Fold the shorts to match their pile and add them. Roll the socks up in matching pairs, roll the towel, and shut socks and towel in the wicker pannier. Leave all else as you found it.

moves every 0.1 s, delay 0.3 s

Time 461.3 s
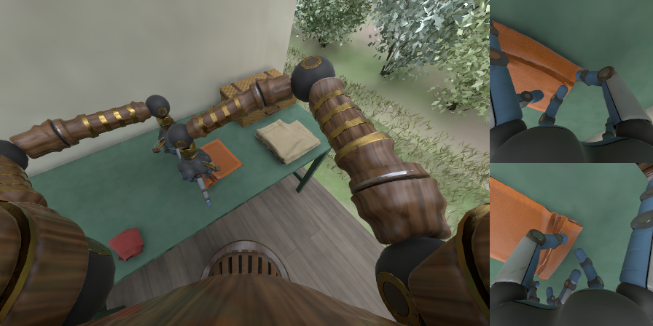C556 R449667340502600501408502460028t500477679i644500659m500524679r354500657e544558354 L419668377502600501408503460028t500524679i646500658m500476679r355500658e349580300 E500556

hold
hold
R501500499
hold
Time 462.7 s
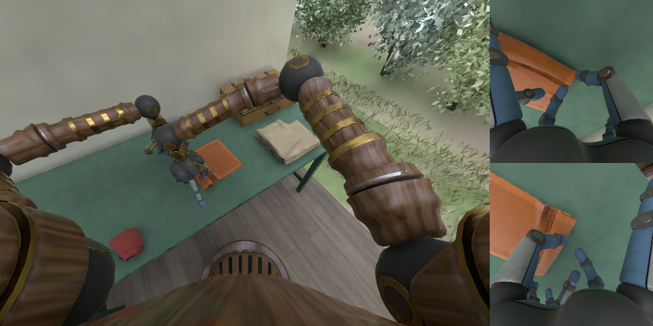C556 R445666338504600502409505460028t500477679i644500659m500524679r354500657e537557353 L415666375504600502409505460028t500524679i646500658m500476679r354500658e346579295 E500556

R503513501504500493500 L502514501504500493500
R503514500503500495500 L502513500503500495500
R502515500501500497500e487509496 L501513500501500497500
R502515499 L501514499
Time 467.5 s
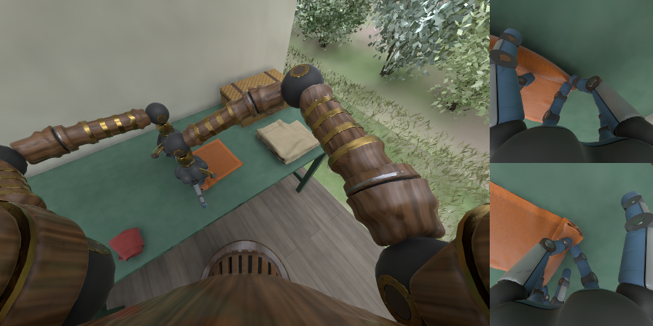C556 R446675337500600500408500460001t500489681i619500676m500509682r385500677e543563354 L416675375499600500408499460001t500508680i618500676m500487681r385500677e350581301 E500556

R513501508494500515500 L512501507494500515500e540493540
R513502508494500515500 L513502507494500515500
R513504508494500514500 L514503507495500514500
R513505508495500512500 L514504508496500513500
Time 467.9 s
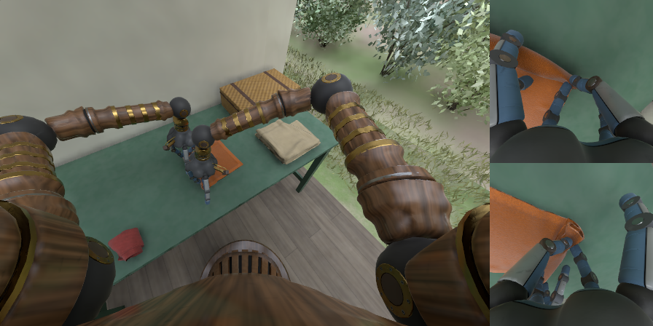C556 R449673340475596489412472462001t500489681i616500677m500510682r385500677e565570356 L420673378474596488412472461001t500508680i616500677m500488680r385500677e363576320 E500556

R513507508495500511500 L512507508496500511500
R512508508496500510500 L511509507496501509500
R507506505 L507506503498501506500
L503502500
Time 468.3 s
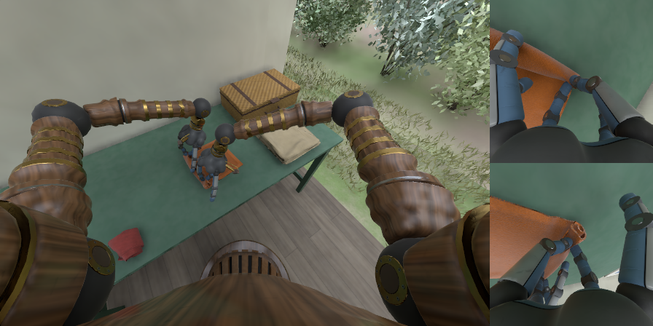C556 R454675344456588481420452465000t500490680i616500677m500510682r385500677e584581352 L424675382455587480420451464001t500508680i616500677m500488680r385500677e379576334 E500556

hold
R500499498
hold
hold
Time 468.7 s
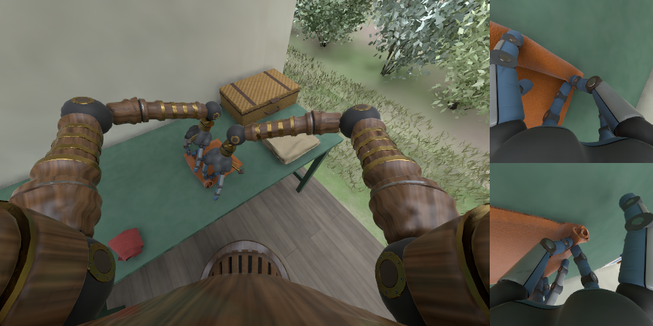C556 R456677347449583478424444467000t500490680i616500677m500510682r385500677e591589349 L427677383447582477425443467001t500508680i616500677m500488680r385500677e388579339 E500556

R502500500 L501499500
R502500499 L501499500
hold
R501499499
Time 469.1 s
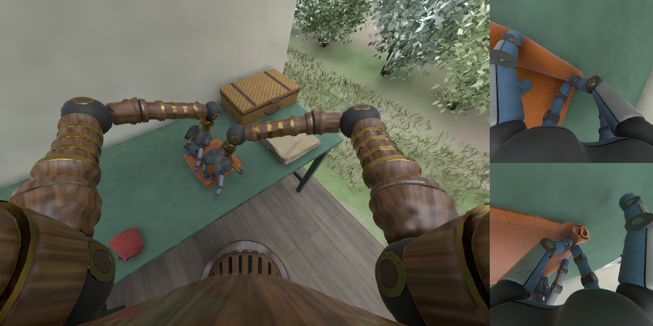C556 R456677347449583478424444467000t500490680i616500677m500510682r385500677e592589349 L427677384448582477425443467001t500508680i616500677m500488680r385500677e389579339 E500556

L501500499
R501499499
R501500499501500498500t500511494i503500499m500483490r497500498 L501499499501500497500t500490494i503500499m500515491r497500498
R500500498503500493500t500501496i514500493m500495494r485500492e482482509 L502499499503500492500t500500497i514500493m500504495r485500492
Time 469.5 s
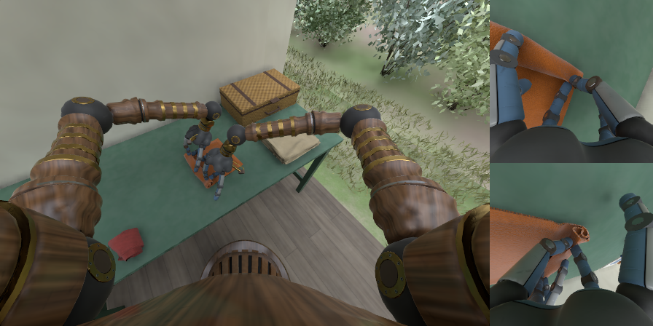C556 R457677347449583478424444467000t500490680i616500677m500510682r385500677e592589349 L427677384448582477425443467001t500508680i616500677m500488680r385500677e389579339 E500556

R499500498504500489500t500490498i517500491m500509497r483500490 L501499499504499489500t500512500i517500491m500493498r476500485
R500499499505500487500t500484501i521500487m500518500r478500486 L502499500505500488500t500513499i521500487m500489499r479500486e479500487
R502499500505500487500t500487500i516500489m500515498r481500486 L502498500505500488500t500515500i516500489m500487500r484500489
R503498500505500488500t500494500i512500490m500509500 L503498500505500488500t500507500i512500490m500492501r491500493
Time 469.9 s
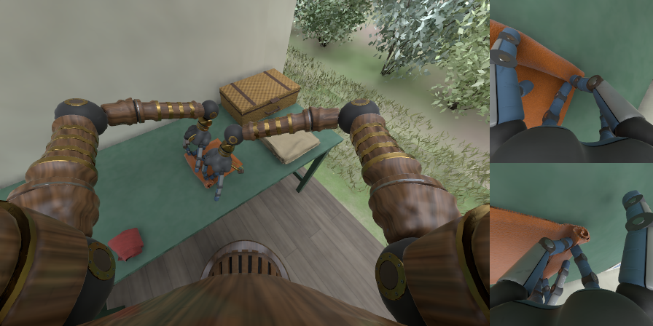C556 R456677346454587480421450465003t500489679i624500673m500511681r377500673e589585350 L427678384454586480421450465002t500509679i623500673m500487679r376500673e385579337 E500556

R503498500505500488500t500500499i507500494m500501499 L503498500505500487500i507500494r494500495
R503497500506500487500i505500496r497500498 L503498500506500487500i504500496
R503497500505500488500 L503498500505500488500t500499500i505500496r495500496
R503497500505500489500 L503498500504500489500
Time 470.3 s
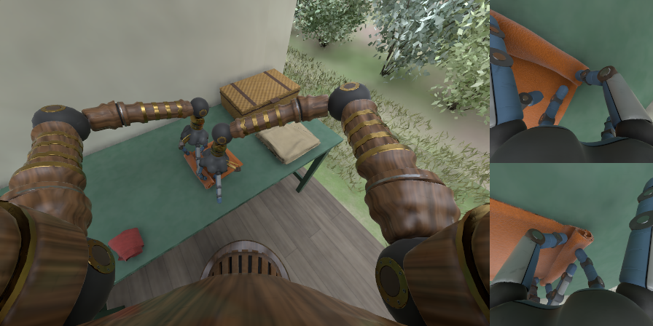C556 R458678347471595487413468463030t500475679i642500661m500525679r356500659e578575354 L429678385470595487413467462029t500524679i642500661m500476678r356500660e376579331 E500556

R504498500504500492500e480489501 L504498500503500492500r496500496
R504499500e490494501 L504499500i501500499r499500499
R504500501500500499500 L504500500e502502502
Le503500503
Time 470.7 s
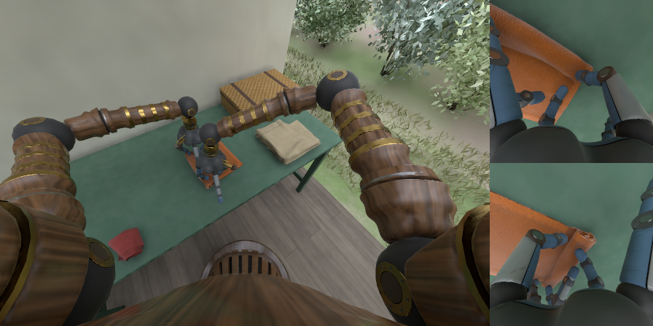C556 R460677348486599494409485461029t500476679i645500659m500524679r353500657e566567356 L431677385485599493410483461029t500524679i645500659m500476679r355500658e367582322 E500556

hold
L501500498
hold
R501499499
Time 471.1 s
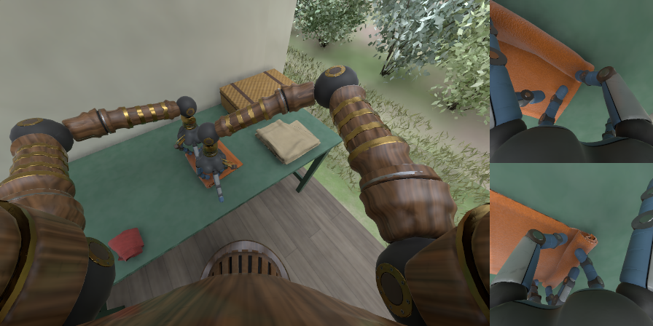C556 R461677349489599495409488461029t500476679i645500659m500524679r354500657e564565356 L432677386488599494409487461028t500524679i646500658m500476679r354500657e366582321 E500556

R502498499 L501498499501500499500
R502492499501500498500 L501492499502499497500
R501486499502499496500 L501486499503499495500
R500484498503499495500 L500484499503500495500
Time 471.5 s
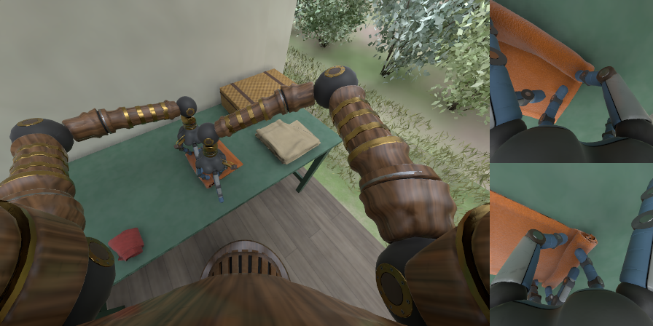C556 R461677348489599495409488461029t500476679i645500659m500524679r354500657e564565356 L432677386488599494409487461028t500524679i646500658m500476679r354500657e366582321 E500556

R499486498503500495500 L499486498503500495500
R497488497502500496500 L497488497502500496500
R495489496501500497500 L495489496501500497500e491496491
R493490495501500498500 L492490494501500497500e490494490
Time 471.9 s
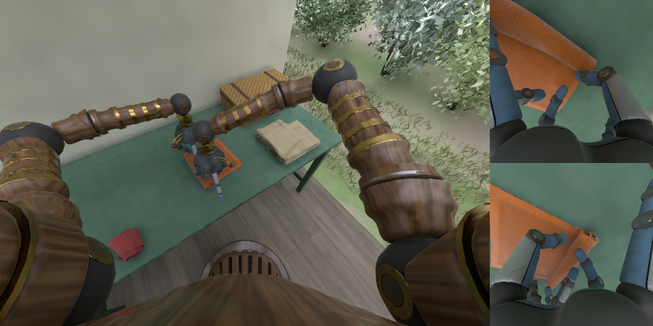C556 R461672349495600498409495460029t500476679i645500659m500524679r354500657e561561356 L432672386495600498409495460028t500524679i646500658m500476679r354500657e362582317 E500556

R490491494501500498500 L489490493501500497500e488498486
R487492491501500497500 L486491491501500497500e487499484
R485493490501500497500 L484493490501500498500e487500483
R483495488501500497500 L482495489501500498500e486503480
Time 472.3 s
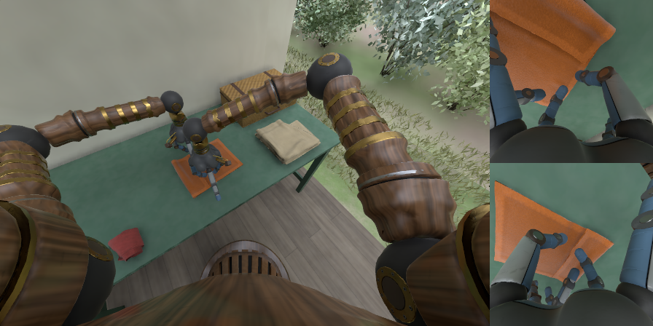C556 R459668347499600500408499460029t500476679i645500659m500524679r354500657e556557356 L430668385499600500409499459028t500524679i646500658m500476679r354500657e357580312 E500556

R483496489501500498500 L482496489501500497500e487503480
R490497493501500499500 L489497493
R498498497 L497498497
hold
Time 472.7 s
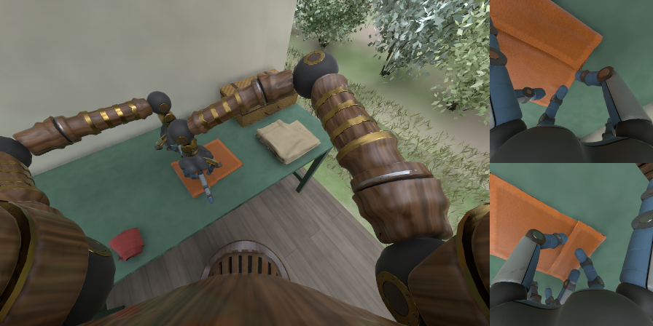C556 R452665343504600501408504460029t500476679i645500659m500524679r354500657e546556354 L422666380504600502409504460028t500524679i646500658m500476679r354500657e351580304 E500556

hold
R506502501500498501500t500497500m500503500 L504501499499498502500t500497500m500502500
R512505503499495501500t500492500m500509500 L505504498498496504500t500495500m500505500
R515507505499494502500t500486500m500514500 L507506498498495504500t500495500
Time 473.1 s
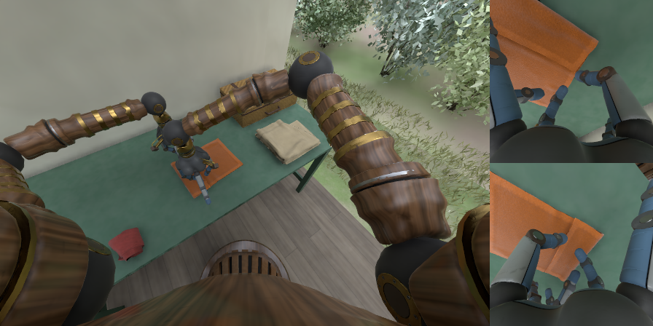C556 R450665342504600502409505460029t500476679i645500659m500524679r354500657e543555354 L420665379505600503409505460028t500524679i646500658m500476679r354500657e348580300 E500556

R514507505499495502500t500486500m500515500e514504502 L507506499498495504500t500495500m500505500
R513507503499495502500t500490500 L506507499498495504500t500496500m500505500
R511507502499495502500 L504507499498495504500t500499500m500501500
R509509502499495502500 L505508499498495504500t500496498i498500502m500506497r502500502
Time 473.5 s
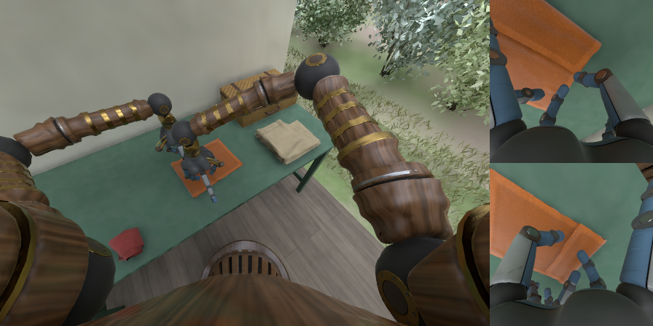C556 R454667344502600501411502454049t500465679i645500659m500533678r354500657e548557355 L422667379500600500411500454019t500519679i646500658m500480679r354500657e351580303 E500556

R508509503499495502500 L504508499498495504500t500499500i500500499m500503500r501500500
R506509502499495502500 L504509499498495504500t500497499i499500501m500504499r501500501
R505509500499495502500 L503509499498495504500t500495497i497500503m500507496r503500503
R503510499499497502500 L502509499499496503500t500501501i504500497m500500501r496500496
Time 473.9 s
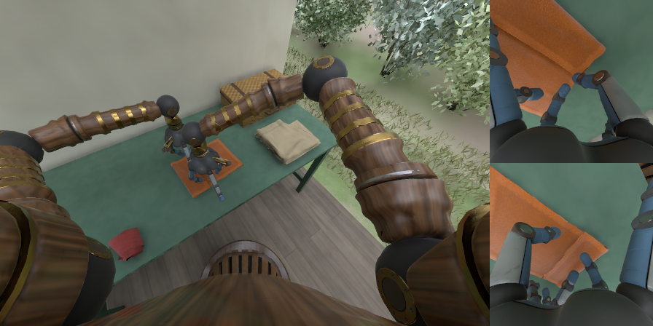C556 R458671345499600499415499447064t500458679i645500659m500541679r354500657e554559356 L423671379495600496415493447011t500515678i646500658m500484678r354500658e354581308 E500556

R501510499499498501500e499507501 L501510499i503500497r497500497
R501511499 L500511499t500503502e505506504
R501512499 L500512499499500500500e505506504
R501512499 L501512499i503500497e504506503
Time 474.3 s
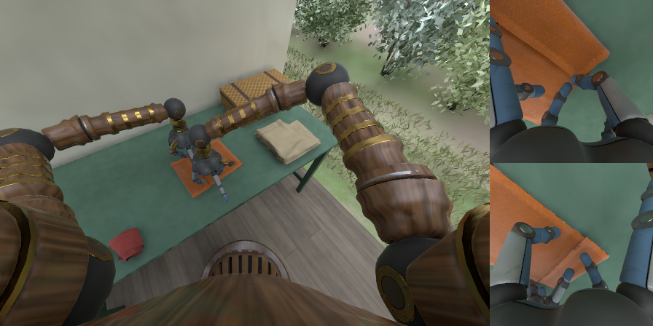C556 R459676346497600497419496442064t500458679i645500659m500541679r354500657e557563356 L424675379490599493419488442005t500513678i645500659m500488677r356500659e357583312 E500556

R501511499 L502510499
R501506499 L501505499
hold
R501500499 Lm500499500
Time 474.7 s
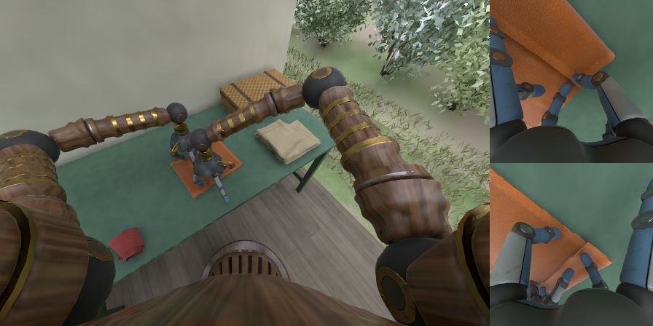C556 R460681346497600497419496441064t500458679i645500659m500541679r354500657e556565356 L424681379490599492419488442009t500515679i643500660m500485679r354500657e359585313 E500556

Rm500501501 L501500499
Rt500497500m500504501 Lt500503500m500497499
R501500500500500501500t500490500m500511501 L501501499500500501500t500510500m501490500
R500501499t500482500m500519500 L500501499500500502500t500517500m501482500
R500501498500501501500t500476499m500526499 L499501498t500523500m500475500
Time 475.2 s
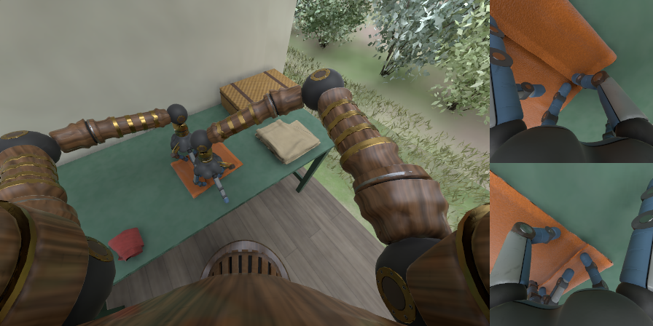C556 R459682346497600497419496441064t500458679i645500659m500541678r354500657e555566356 L424682379490599493419488442009t500514679i643500660m500486679r354500657e359586313 E500556

R499501498t500471499m500530498 L498500498501500499500t500527499m500469500
R499501498501500500500t500469498m500531497 L498500497502500498500t500528498m500466500
R498500497t500469497m500530496 L498500497502500498500t500522498m500464499
R499500497t500471497m500521499 L498500497501500498500t500511501m500465499
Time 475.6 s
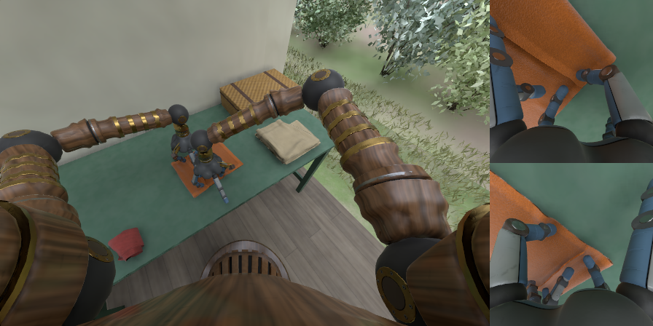C556 R459682346496600497419495442092t500444678i645500659m500556679r354500657e556567356 L423682379489599492419486442036t500530678i643500660m500475676r354500657e359586313 E500556

R499500498m500502502 L498500497t500501502m500471499
R498500498t500491500m500492503 L499500497500500499500t500500502i502500498m500497503r501500501
R498499497500500500500t500508503m500492503 L499501497501500499500t500496500i499500500m500515504r506500505
R498499497t500521504i500500499m500490502r502500501 L498501497t500494499i495500504m500524502r507500506
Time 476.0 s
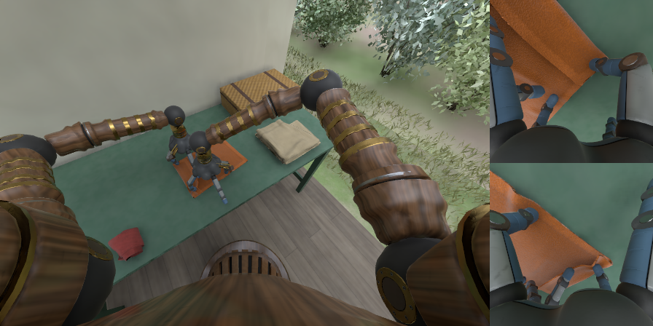C556 R458682345496600498419496442165t500407675i645500659m500592676r354500657e555567356 L422682378492600495419490442099t500559677i643500660m500440674r354500657e357586310 E500556

R498500497t500527503i496500503m500487501r506500505 L496501496i493500506m500521500r508500506
R498500497500500500500t500522502i492500507m500485501r507500506 L497501497500500500500t500495499i494500505m500514499r508500506
R497501496i492500506m500489500r508500506 L498501497t500495500i495500503m500509500r508500506
R497501496t500508500i494500504m500493500r508500506 L498500497t500497500i495500503m500504501r508500505
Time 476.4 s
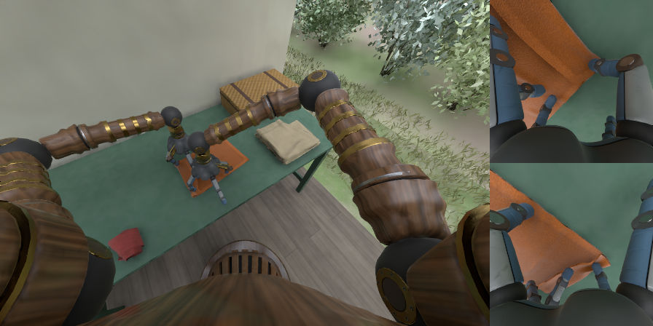C556 R457682345496600498419496442159t500406677i644500659m500585679r355500658e553567356 L421682377494600496419493442093t500555678i638500664m500442677r358500661e355587307 E500556

R498501497i495500503r508500506 L498499497500500500500i499500501m500500502r508500505
R499501497t500505500i493500504r508500505 L498500497t500500501i505500496r508500505
R498501497500500500500t500507500m500496499r508500505 L498500497i509500494r503500502
R497501497t500506500m500498499r505500503 L498500497500500500500i510500493m500498501r497500498
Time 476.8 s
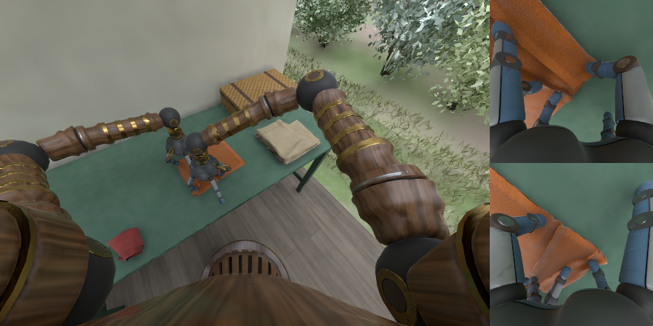C556 R456682344497600498419497442126t500426679i633500668m500572679r364500665e552567356 L420683376494600497419493442072t500549677i628500672m500457676r368500668e354587306 E500556

R498501497t500505500i501500499m500498500r501500500 L497501497i511500492r492500495
R498501496t500504500i505500496m500499500r496500497 L497501497500500499500i508500493r491500494
R498500496i508500495r493500495 L498500497i506500495r492500494
R497500496i509500494r491500494 L498500496t500501501i505500496r493500495
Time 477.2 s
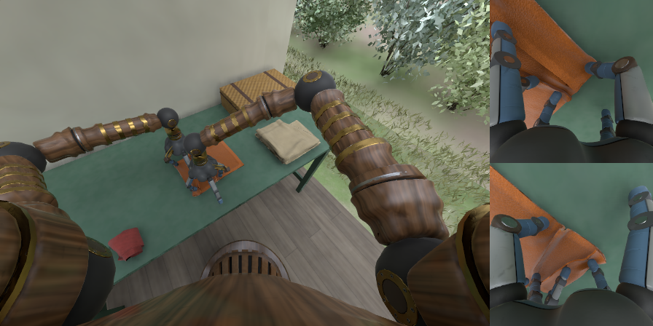C556 R454682343497600499419497442116t500433679i627500672m500568678r372500671e550567355 L419682376495600497419494442073t500548678i632500669m500455677r373500671e352587304 E500556

R497501497t500502500i508500495r492500495 L497501497i506500495m500499501r494500496
R498501497i506500495r493500496 L497501497r495500497
R498500497i505500496r495500497 L498500497501500500500i504500497r497500498
R498501496i504500497r497500498 L498501497
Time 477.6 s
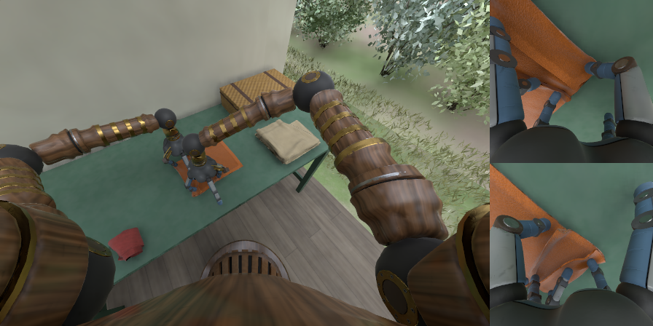C556 R453682342497600499419497442112t500435679i634500667m500566678r366500667e549568355 L418682375496600497419495442075t500548678i638500665m500454678r363500664e351587302 E500556

R497501496r497500498e493501499 L497501496r498500498
R498500497500500500500i502500499r498500498 L497501496i502500498
R498501497i501500499 L497501497i500500499
Ri501500499r497500498
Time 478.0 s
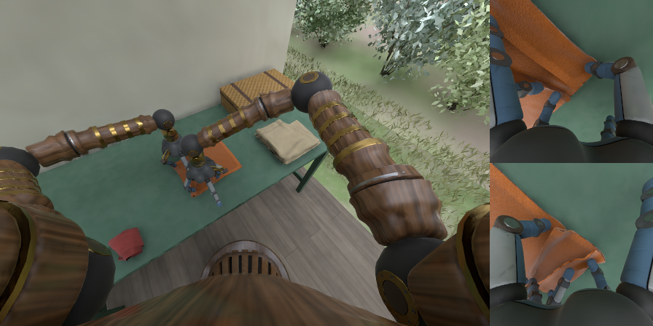C556 R452682341497600499419497442111t500436679i641500662m500566678r358500662e548568355 L417682374497600498419496442076t500548679i643500661m500453678r357500661e350587301 E500556

R499500498i501500499 L499501498
Li501500500
Rr499500499
hold
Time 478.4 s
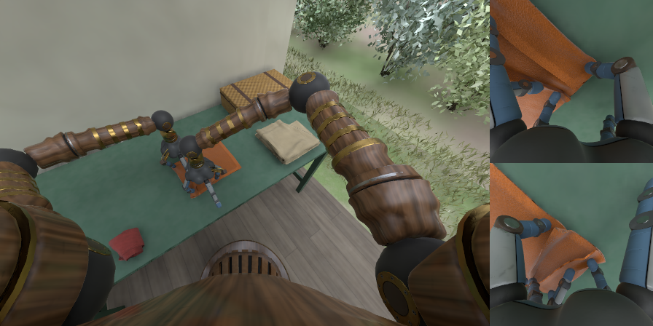C556 R451683341498600499419497442111t500436679i641500662m500566678r359500662e546568355 L416683373497600498419496442076t500548679i643500660m500453678r359500662e350587300 E500556

Ri503500497 Li499500500
L500500499
R500496499 L500496499i501500499
R500491498 L500491499
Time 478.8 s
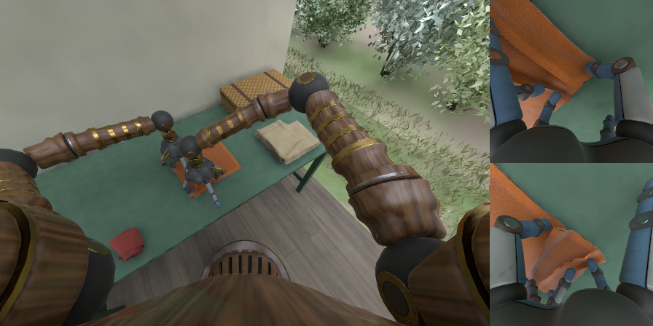C556 R451683341498600499419497442111t500436679i642500662m500566678r356500659e546568355 L416683373497600498419496442076t500548679i645500659m500453678r359500662e350587299 E500556

R501487498 L500488499
R501486499t500496500i503500497r498500498 L501486499
R501487499t500490500m500507500 L501486499
R501489499t500485500i503500497m500512500 L501488499t500505500i505500496m500494500r495500496e500493503
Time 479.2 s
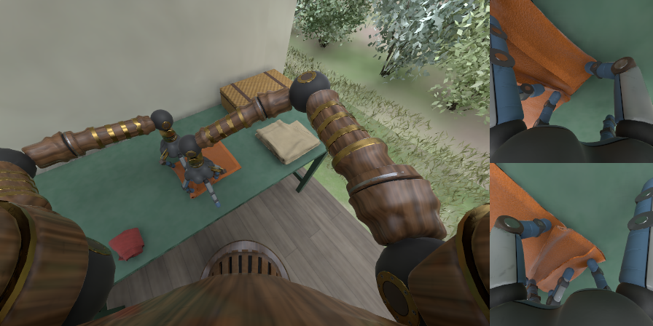C556 R451682340498600498419497442110t500437679i640500662m500566678r356500659e547567355 L416682373497600498419496442076t500548679i640500662m500453678r359500662e349587299 E500556

R501493500t500485500i507500494m500515500e499495500 L501493499t500507500m500491500e500494503
R501497500t500490500 Li503500497r495500496
Ri508500493m500506500 Lr498500498
Ri503500497
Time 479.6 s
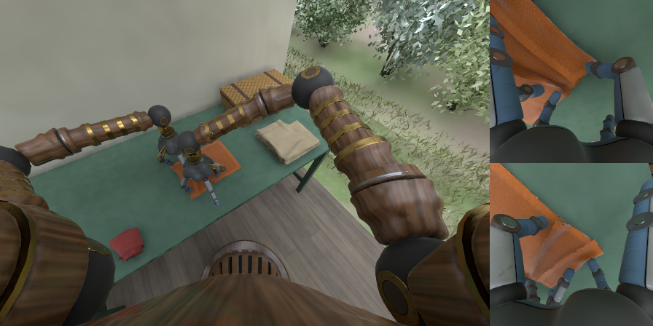C556 R451676340497600499419497442125t500427679i639500664m500572679r355500658e548564355 L415676373496600498419496442078t500550679i643500660m500452678r358500662e349583299 E500556

R501499499t500505500m500496500 L501498499t500497500m500502500
R501496499501501500500t500511500m500490500 L501495500500501499500t500491500m500508500
R500493498501502499500t500512500m500487500 L501492500501502499500t500488500m500511500
R499492498501503499500m500487500 L500492498501503499500t500488500m500511500
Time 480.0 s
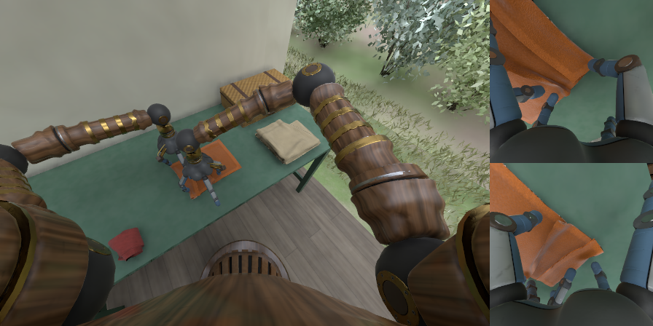C556 R451675340498600498419497442145t500418679i646500658m500582679r354500657e548562355 L415675373496600498419496442092t500556679i646500657m500444679r355500659e349582300 E500556

R498492497501504499500t500504500m500488500 L499492497501503498500t500488500m500511500
R496493496501504499500t500507500m500488500 L498493497501503498500t500488500m500511500
R495494495500503499500t500511500m500488500 L497493497501504499500t500489500m500511500
R494494494500503499500t500512500m500488500 L496494497501504499500t500495500m500510500
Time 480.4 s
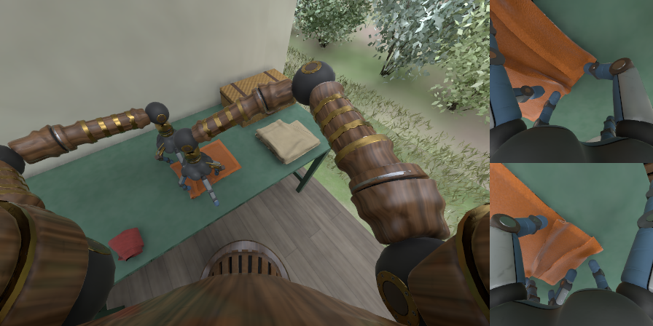C556 R451673340498600500417498444121t500430679i646500658m500570679r354500657e547561355 L415673373498600499417497444070t500544679i646500657m500454679r357500660e348581298 E500556

R493494494501504498500t500512500m500488500 L496494496501503499500t500497500m500505500
R492495493501503498500t500512500m500488500 L495495495500503499500m500501500
R491496492501503499500t500512500m500488500 L494495495500503499500t500495498i498500502m500504498r498500498
R490496492501503499500t500512500m500488500e486498497 L494495495501504498500t500499500i500500501m500502500r497500497
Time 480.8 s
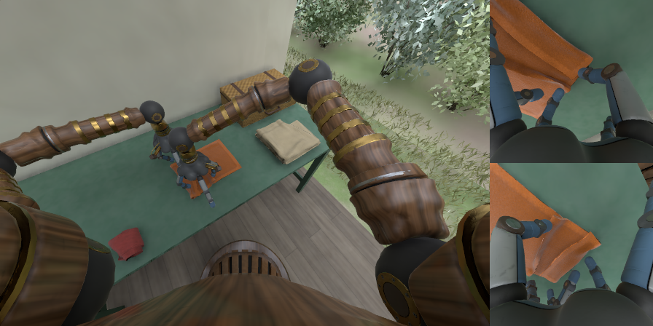C556 R449670338500600500414500449097t500440679i646500658m500556679r354500657e544560354 L414670372500600500414500449045t500531679i646500657m500466679r357500660e346580295 E500556

R489496491501503499500t500512500m500488500e482499496 L493496494501504498500t500498499i499500501m500504499r498500498
R488496490501504499500t500512500m500488500e483501496 L492497493500503499500t500496498i496500503m500506497r501500500
R487497490500504499500t500511500m500495500e484503496 L492497493500503499500t500502501i501500499m500500501r495500496
R486498490500503499500t500505500m500495500e482501495 L491498494501503499500t500503501i504500496r495500496
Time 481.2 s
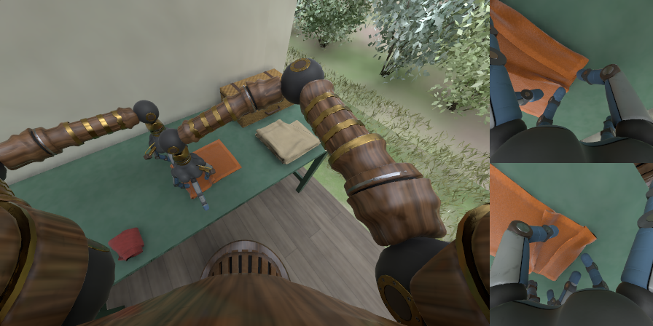C556 R445669336502600502412503453067t500455679i646500658m500542679r354500657e538559353 L411668370502600501412502453038t500528678i646500658m500470678r357500661e344579291 E500556

R487498490501503499500t500501500 L492498494501503499500i503500497r495500496
R492499493501502500500t500503498i498500502m500493497r502500502 L495499495i505500496r497500497
Rt500502500i501500500m500498500r499500500 L499498497500501500500
Rt500503499i499500501m500496499r501500501 L502499499i505500496r498500498
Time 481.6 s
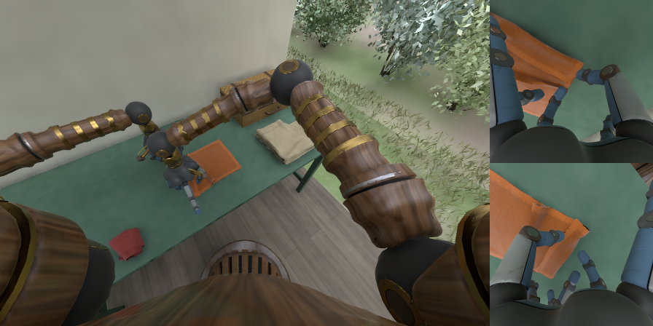C556 R440668332504600502409504458045t500468679i646500658m500533679r354500657e531559351 L408668368504600501410504457035t500527678i641500662m500472678r359500662e341579286 E500556

Rt500505498i496500503m500493497r505500504 Li504500497
R501500499t500501501i500500499m500499501r501500500 L501500499t500498500i502500498m500502500r497500497
R499504498501500498500t500502501i503500497m500499501r496500497 L499505497501500499500t500498499i500500499m500505498r498500498
R498509498501500497500t500501502 L497510495501500497500t500498500m500502500
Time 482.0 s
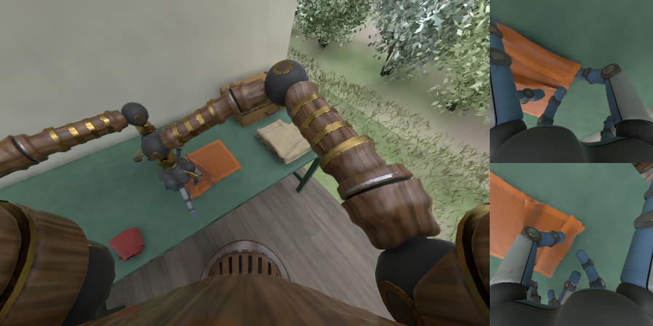C556 R437668330505600502409505460038t500470678i646500658m500528678r354500658e528559350 L406667367505600502409505460040t500530679i644500659m500470679r357500660e341579284 E500556

R498512498501500496500t500502499i505500496m500497499r495500495 L496512495501500497500t500498499i501500499m500504498
R499513498502500496500t500501500i505500496m500500501r498500498 L498512497502500497500t500496498i501500499m500507497r500500499
R500513499502500497500t500502499i503500497m500497499 L500513498t500500501i503500497m500499501r495500496
R500513499t500505498i499500501m500493497r505500504 L500514498501500499500i505500496r495500496e501508498
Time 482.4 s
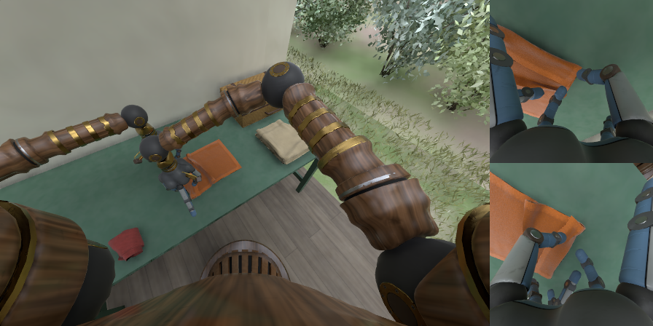C556 R436670330507600503409508460033t500473679i641500662m500526678r357500660e526560350 L406670366507600502409507460035t500528678i642500661m500474678r357500661e340581282 E500556

R501513499t500500501i503500497m500501500r499500500 L501513499i505500496m500495502r497500497
R502514499e495509498 L501512499i503500497r497500497
R501514499i504500496e495508498 L501513499500500500500i503500497m500499500
R500512499t500499500e496509498 L501513499
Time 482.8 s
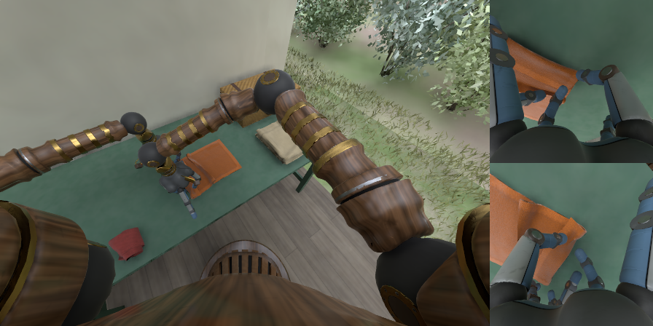C556 R436676330511599505409512460027t500476678i643500661m500523677r355500659e521564348 L405676365510599504409511460033t500527679i641500662m500475678r357500660e340585279 E500556

R500507499i504500497e495508498 L501507499
hold
R502500499500500500500i503500497 Lt500501500
Ri501500499
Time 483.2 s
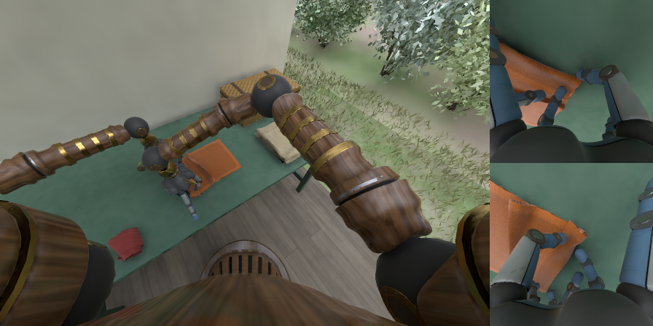C556 R436681330511599505409512460031t500475679i643500660m500525678r354500658e520567347 L405682365510599504409511460035t500527679i645500659m500473679r354500658e340588279 E500556

Rt500502500m500499500 Lt500498500m500502500
R502500499501500499500t500504500m500496500 L501501499500500499500t500496500m500505500
R503500500501500498500t500504500 L502502499
R503500500501500498500t500504500m500496500 L503501500501500498500t500496501m500505500
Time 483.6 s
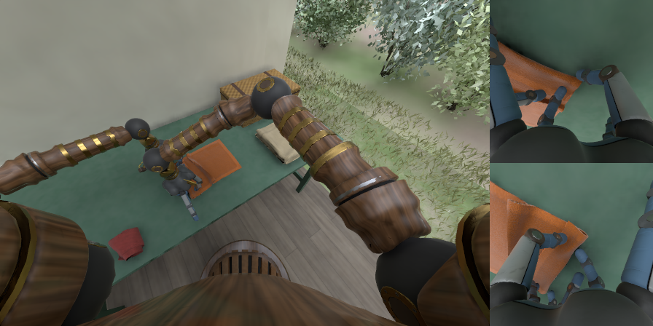C556 R436682330512599505409513460031t500475678i646500657m500525678r354500658e520567347 L405682366510599504409511460035t500527678i645500658m500473679r354500658e340588279 E500556

R503500501501500498500t500504500m500496500 L503501500501500498500t500497501m500505500
R503500501501500497500t500504500m500496500 L503501500501500498500t500497501m500505500
R504500500501500497500t500504500m500496500 L504502500501500497500t500496501m500506500
R504500500502500496500t500504500m500496500 L504502500502500497500t500496500m500506499
